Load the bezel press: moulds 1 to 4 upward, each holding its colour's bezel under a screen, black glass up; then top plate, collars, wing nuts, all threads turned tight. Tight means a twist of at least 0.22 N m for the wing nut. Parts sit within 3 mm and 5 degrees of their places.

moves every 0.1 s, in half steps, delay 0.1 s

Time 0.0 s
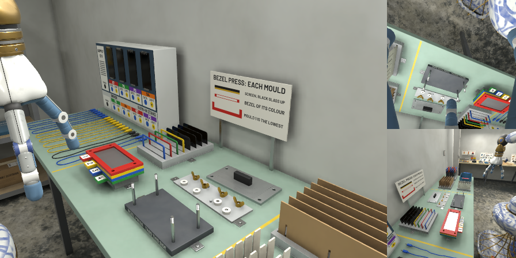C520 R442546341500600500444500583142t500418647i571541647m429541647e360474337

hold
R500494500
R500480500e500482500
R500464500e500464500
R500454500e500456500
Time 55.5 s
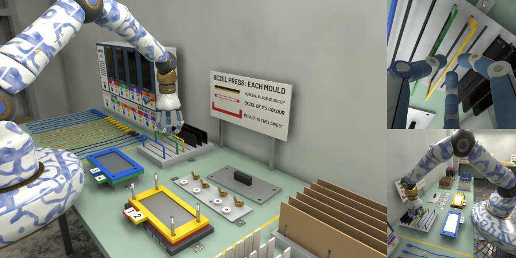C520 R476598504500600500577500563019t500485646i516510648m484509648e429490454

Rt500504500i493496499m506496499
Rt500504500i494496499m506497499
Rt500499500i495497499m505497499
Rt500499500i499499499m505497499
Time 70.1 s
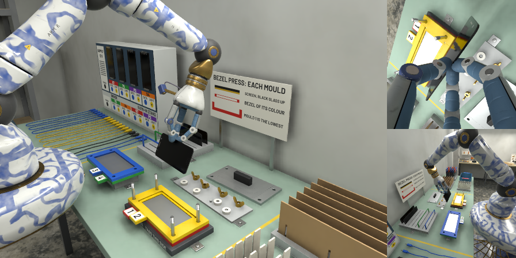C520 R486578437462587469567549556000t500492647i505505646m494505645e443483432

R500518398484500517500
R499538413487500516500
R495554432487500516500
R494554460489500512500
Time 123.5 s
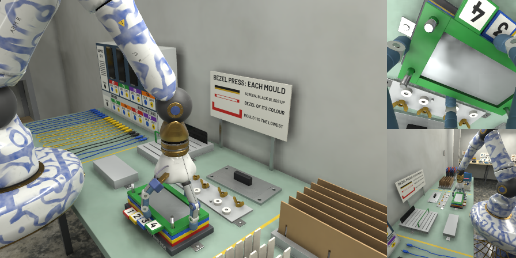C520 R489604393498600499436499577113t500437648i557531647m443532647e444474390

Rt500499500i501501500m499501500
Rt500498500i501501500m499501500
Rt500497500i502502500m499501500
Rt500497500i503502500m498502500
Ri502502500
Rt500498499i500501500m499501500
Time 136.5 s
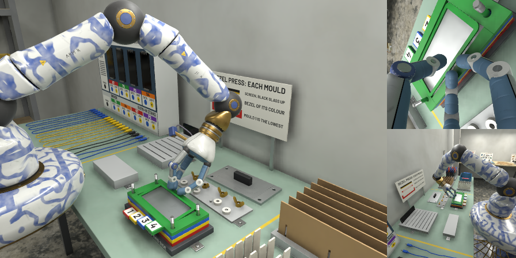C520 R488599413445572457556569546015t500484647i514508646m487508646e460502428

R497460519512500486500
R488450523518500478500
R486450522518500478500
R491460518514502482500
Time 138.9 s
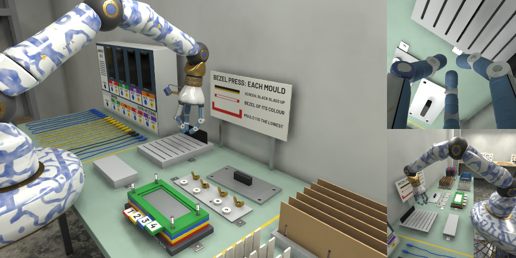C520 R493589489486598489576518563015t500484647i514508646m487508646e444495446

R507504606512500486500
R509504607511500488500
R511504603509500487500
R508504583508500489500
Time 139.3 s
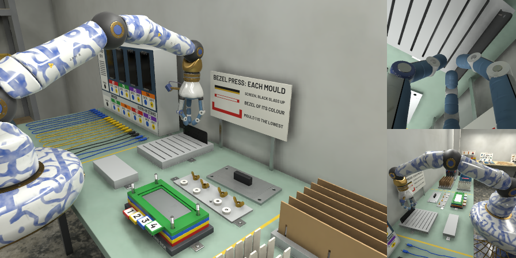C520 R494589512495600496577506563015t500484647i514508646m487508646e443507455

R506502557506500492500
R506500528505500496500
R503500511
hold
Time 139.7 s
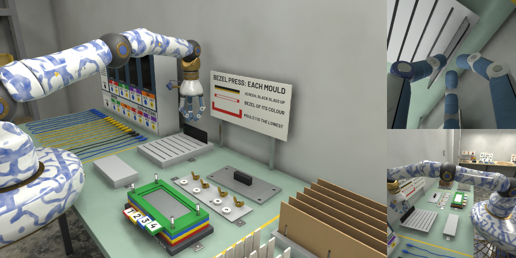C520 R495590523500600499577500564015t500484647i514508646m487508646e443520461

hold
R504526493
R505548487
R503544490
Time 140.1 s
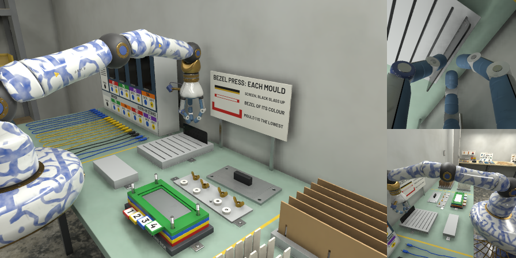C520 R496593522500600500577500564015t500484647i514508646m487508646e443520461

R502524496
R500510500
hold
hold
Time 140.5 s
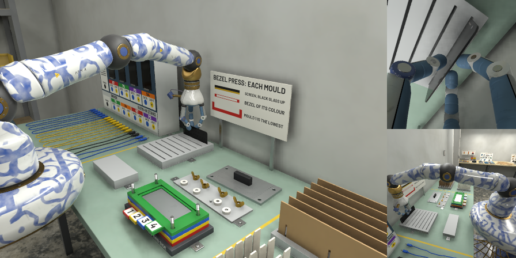C520 R496598521500600500577500564015t500484647i514508646m487508646e444521461

hold
Rt500506499i496498500m504498500
hold
Rt500505500i496498500m504498500
Rt500504500i496497500m504497500
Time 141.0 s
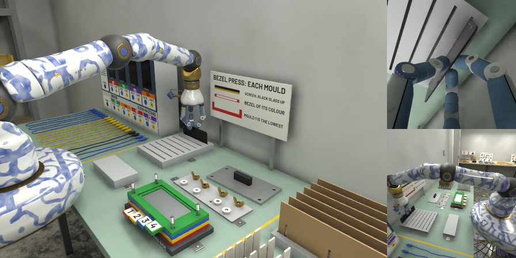C520 R496598521500600500577500564008t500489646i511507647m489507646e444521461

Rt500499500i496497500m504497500
Ri495497500m499500500
Ri494496499
Rt500508497i493495495m508495496
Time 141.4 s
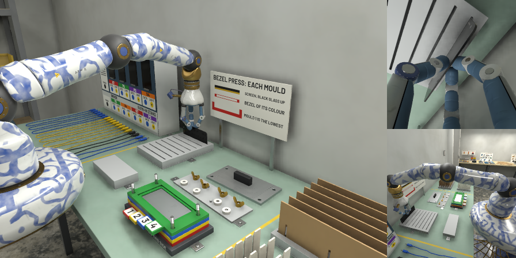C520 R496598521500600500577500564005t500488647i507505648m491506647e444521461

Rt500514494i487492490m516491491
Rt500518491i482488485m521488486
R501492498
R500482500t500516491
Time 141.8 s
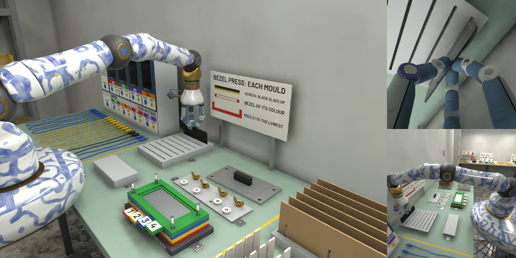C520 R496598521500600500577500564000t500491646i505504646m494504646e444521461

R500466500
R500450500
R500434491
R500420475498500504500
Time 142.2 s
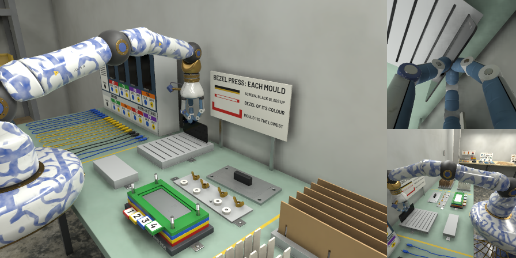C520 R496590521500600500577500564000t500491646i505504646m494504646e443518460

R496430448494500508500
R492464417489500512500
R489488397487500516500
R490498391487500516500
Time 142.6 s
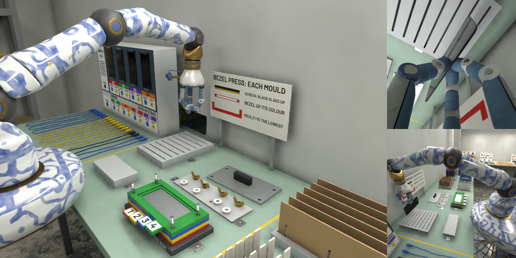C520 R495579507494600495577508563000t500491646i505504646m494504646e442505455

R491500389487500516500
R491500389484500517500e502464467
R491498389484500517500e502472471
R490500391484500517500e505474469
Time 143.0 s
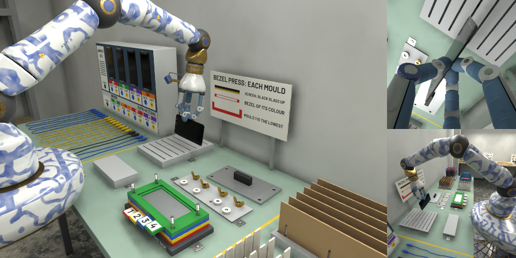C520 R493578484482597486575523562000t500491646i505504646m494504646e443493445

R491500389486500518500
R493500390486500518500
R492500392484500517500
R490500391485500515500
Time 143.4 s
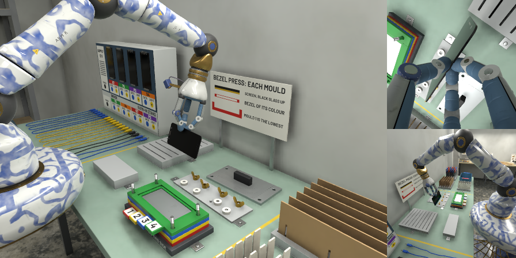C520 R491578460471593477572537559000t500491646i505504646m494504646e444488438

R491500389485500515500
R491500389486500518500
R492504392486500518500
R492508392485498515500
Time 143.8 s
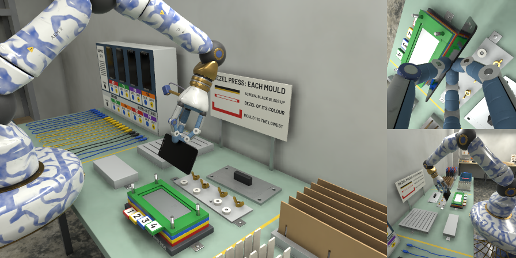C520 R488578436460586468566551555000t500491646i505504646m494504646e446485431

R491514393485498515500
R489522397486500518500
R490532420487500516500
R489538456489500512500
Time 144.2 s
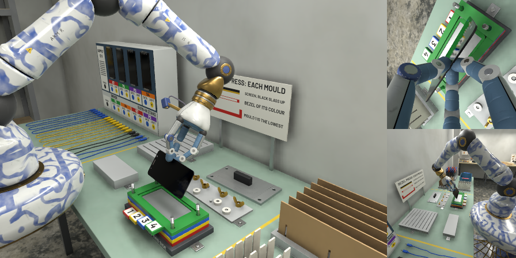C520 R486582413450577460559564549000t500491646i505504646m494504646e450486426

R492532485491500509500
R496518495
R498508499497498501500
hold
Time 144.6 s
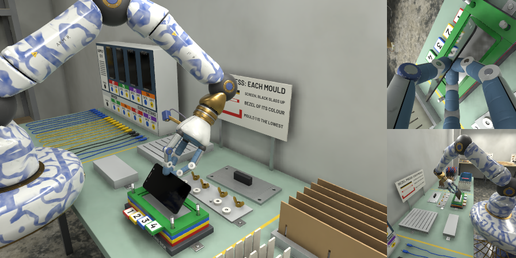C520 R484587409447572456556569546000t500491646i505504646m494504646e455491426

hold
hold
hold
R495506497498502499500
R489512494496504498500
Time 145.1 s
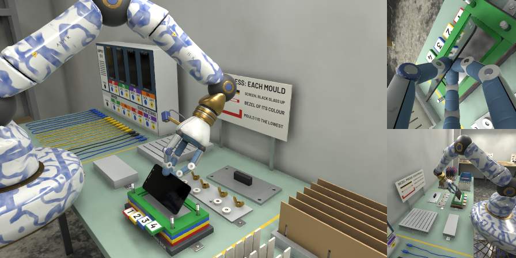C520 R484588409447572456556569546000t500491646i505504646m494504646e455492427

R491514495
R496514495
R497512496
R496508498
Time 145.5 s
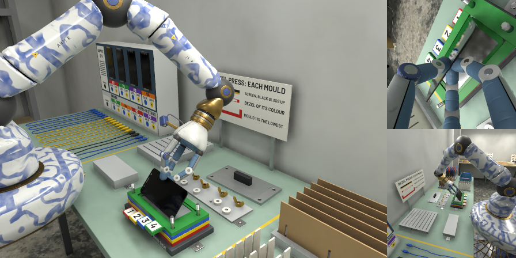C520 R483591408447572455557569544000t500491646i505504646m494504646e455493427

R495502497
R496500495
R497500496
hold
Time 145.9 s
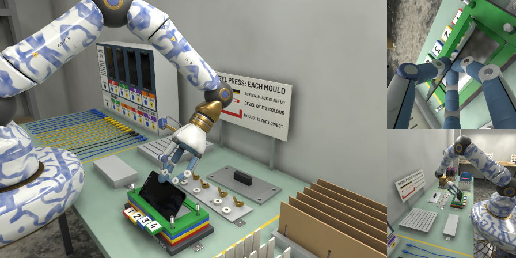C520 R482592408447572455557569544000t500491646i505504646m494504646e455492427

hold
Rt500512493i486491490m514491490
Rt500504498i495497497m505497497
Rt500499500i501500500m499500500
Rt500499500i501500500m499501500
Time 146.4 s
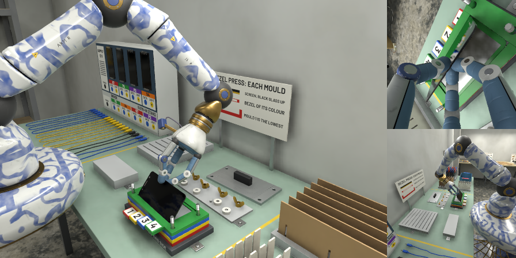C520 R482592408447572456557569544001t500490647i506505646m494505646e455492427

Rt500499500i501501500m499501500
Rt500498499i502501499m498501499
Rt500495500i506503500m495502500
Rt500495500i507503500
Rt500498500i505502500m496501501
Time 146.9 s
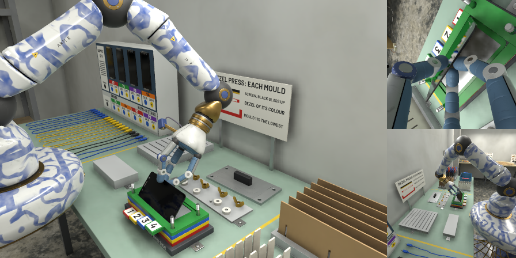C520 R482592408447572455557569544010t500485647i510507646m490507646e455492427

hold
R502500501i501500500m498500500
R508508506
R512518511m499500500
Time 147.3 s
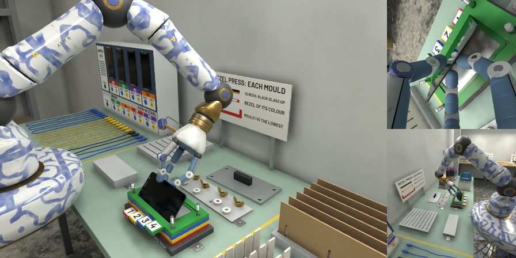C520 R482592408447572455557569544015t500484646i514508646m487508646e455493427

R514522512
R511522508
R508520506
R508520506
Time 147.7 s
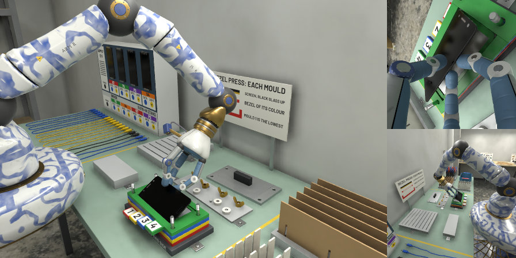C520 R485597410446572455557570544015t500484646i514508646m487508646e458497428

R508514506
R508508506
R510504507
R510500510
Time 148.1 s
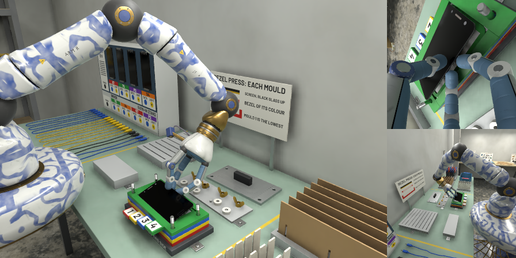C520 R487599412447572455557569544015t500484646i514508646m487508646e459500429

R510494510
R510488510502500496500
R502470517508500489500
R492452523515500481500
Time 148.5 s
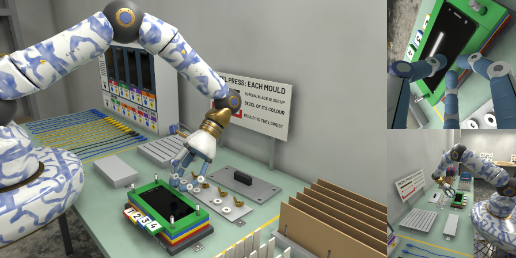C520 R489598414448573456558568545015t500484646i514508646m486508646e460501429

R486448522518500478500
R488456518517500482500
R494468515512500486500
R497480510506500492500
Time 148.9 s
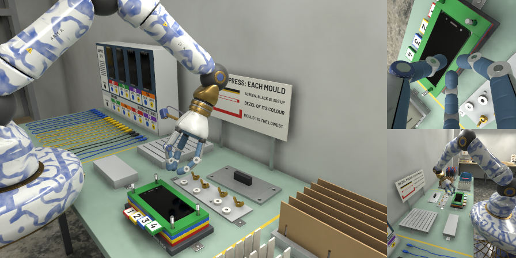C520 R487588419460585466567553552015t500484646i514508646m486508646e450486426

R498490504
hold
hold
R519506510505500496500t500496500i503501500m497502500
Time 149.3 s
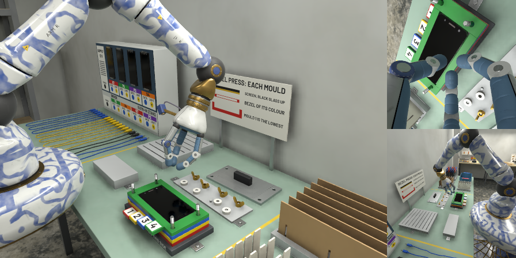C520 R487586420462587467568550553015t500484646i514508646m486508646e447483425

R542514523510498490500t500491500i508504500m492504500
R565520532515496485500t500486500i512507500m488507500
R579524540517496482500
R586528543518496478500
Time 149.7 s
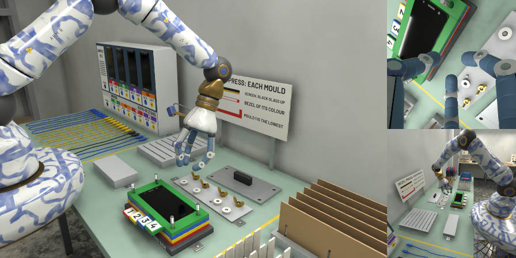C520 R497590425469592474571540558036t500473647i522513646m478513646e450485425

R589530545521494477500
R591530546521494477500
R591530546521496477500
R591530546521496477500
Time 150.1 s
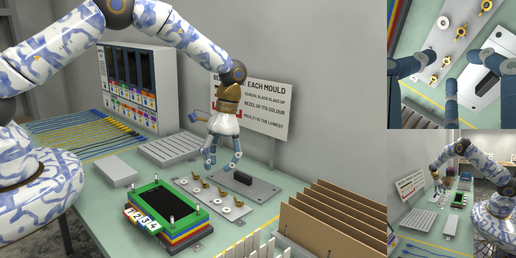C520 R517596435485598486573521565044t500470646i526515646m474515646e457494425

R587528544521496477500
R570522535517496482500
R547516523511498488500
R523508512506498492500
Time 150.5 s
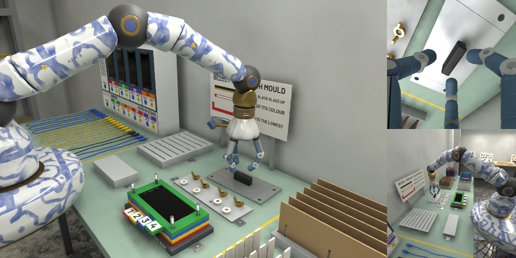C520 R533602444497600498573503569044t500470646i526515646m474515646e463504424

hold
hold
R501500498
hold
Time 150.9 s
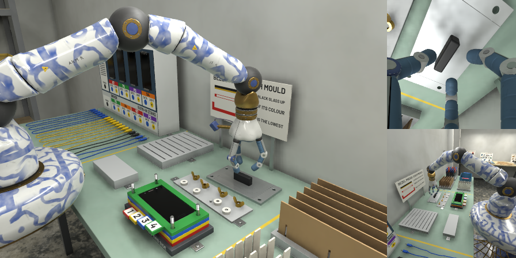C520 R535602445500600500572500569044t500470646i526515646m474515646e464505423

R500504500
R497526496
R497548494
R498542495
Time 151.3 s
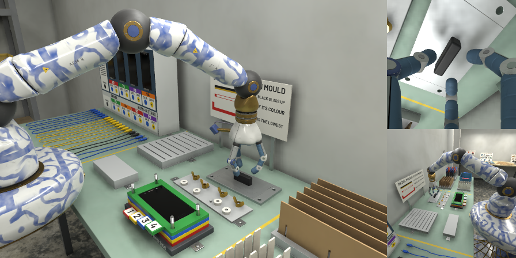C520 R535606444500600500572500569044t500470646i526515646m474515646e465507423

R499522497
hold
R500502500
hold
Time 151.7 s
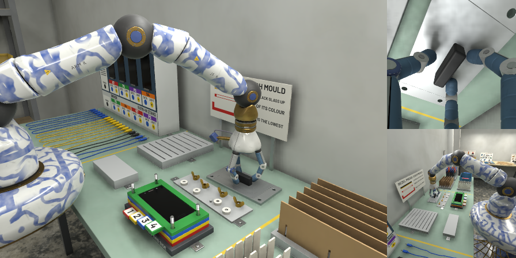C520 R535611444500600500572500569044t500470646i526515646m474515646e466509423

hold
Rt500502500i498499500m502499500
Rt500508500i494496500m507496500
Rt500512500i491494500m510494500
Rt500512500i490494500m510494500
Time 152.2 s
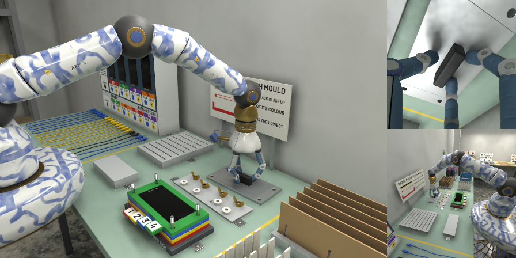C520 R535611444500600500572500569036t500475647i523513646m478513646e466510423

Ri490495500m509495500
Rt500500499i501501500m505497500
Rt500502499i499498499m502498499
Rt500512495i488491493m512491492
Rt500522489i475485484m524485483
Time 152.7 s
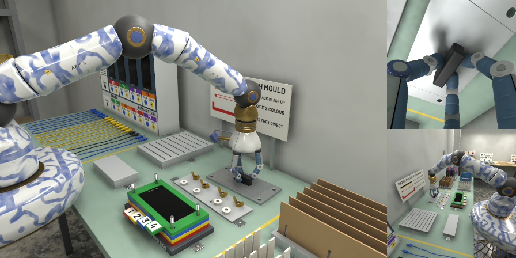C520 R535611444500600500572500569022t500481647i517511647m485510647e466510423

Rt500528484i470482477m529481476
R500496500t500528483i479483483m521482482
R500482500t500528483i483482485m517482484
R497466496i484482485m517481484
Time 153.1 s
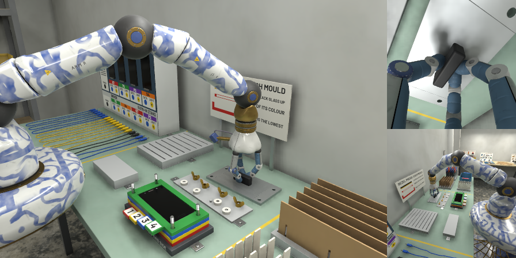C520 R535611444500600500572500569009t500483646i506509642m495509643e466510423

R482442486t500527484i484481486
R465422472i485481486m516480485
R446426457500502500500
R431442447499504502500
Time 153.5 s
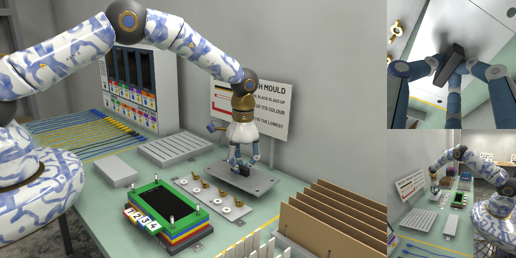C520 R531600441500600501572499569009t500483646i506508643m495508643e462499421

R422458443t500528483i486480486m515479485e443420479
R419466439499504502500
R419470439t500529482m514479485
R420472437499504502500
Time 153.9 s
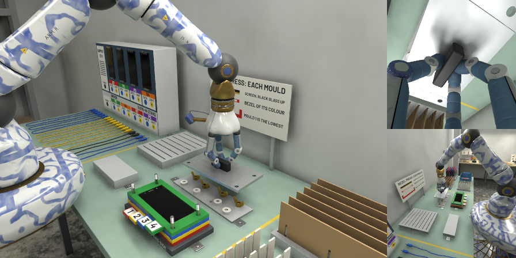C520 R516591429501600501574499567009t500482647i506508643m495508643e450481416

R417472438i487480487m513479486
R418474441499504502500
R421484440
R426496443499504502500t500529481i488480487m512478486
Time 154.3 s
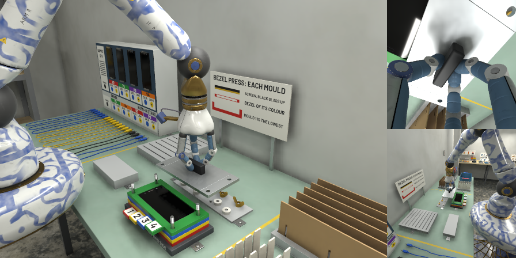C520 R498586416501600501576499565009t500482647i506508643m495508643e437469409

R444506457
R463510471t500530481i490479488m511478487
R479508484
R490502493m510478487
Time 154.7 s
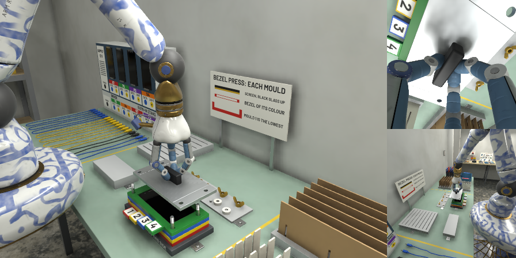C520 R486587406501600501577499564009t500482647i506507643m494508643e430465404

hold
Rt500531480i491479489m509478488
hold
Ri492479489m508477488
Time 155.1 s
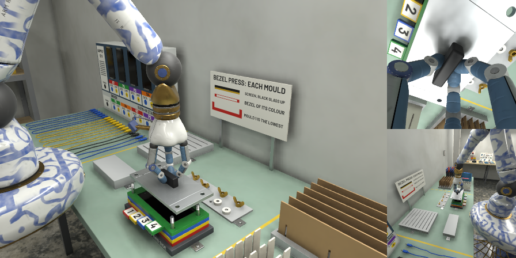C520 R485588406500600500577500564009t500482647i506507643m494507643e430464404

R498498499
R492502494498502504500i493479489
R488504489
R490506490t500531479i494478489m507478489
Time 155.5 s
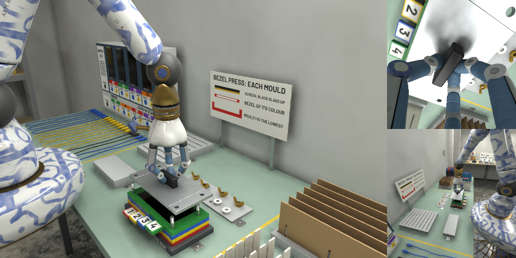C520 R484588405499600500577501563009t500482647i506507643m494507643e430465404

R492506494499500502500
R495508497
R498508499
R500508500
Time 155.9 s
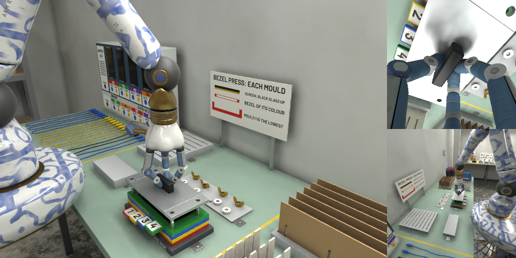C520 R482590403498600499578502563009t500481647i506507643m494507643e431465404

R500508500
R500504500
hold
Rt500532478i495478490
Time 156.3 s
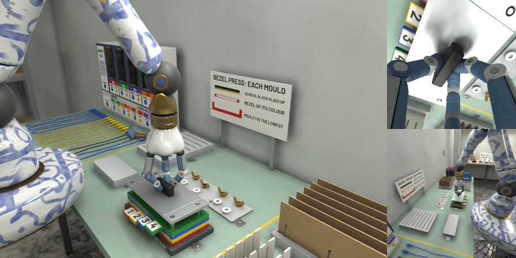C520 R483592403498600499578502563009t500481646i506507643m494507643e433466404

hold
R500498500
R499506502499502497500
R497514501
R497510501
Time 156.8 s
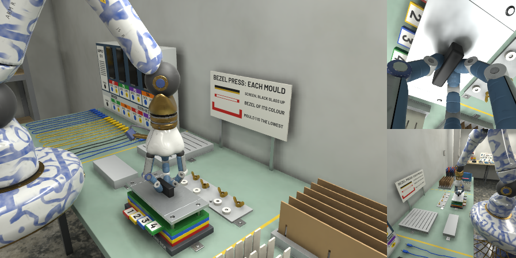C520 R483593403499600499578502563009t500481646i507507643m494507643e433466404

hold
R500498500
hold
R500498500
R500504500
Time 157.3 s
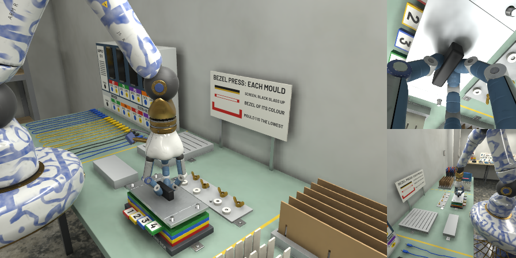C520 R482595404499600499578501562009t500481646i507507643m494507643e434467404

R500510500
R500510500
R498508499
hold
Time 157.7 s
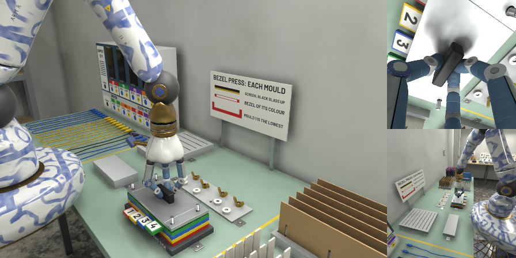C520 R482597404499600499578501562009t500481646i507507643m494507643e436468405

hold
hold
R500500500t500518491i496490496m505490495
Rt500499500i499500500m501500500
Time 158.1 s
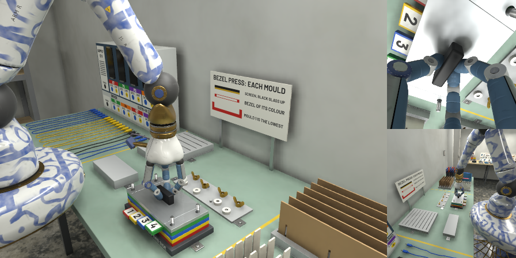C520 R482598404499600499578501562009t500481646i507507643m494507643e436468405

Ri501500500m499500500
Rt500499500i502500500m498500500
Rt500499500i502501500m498501500
Rt500498500i503501500m497501500
Rt500496499i509503501m490503501
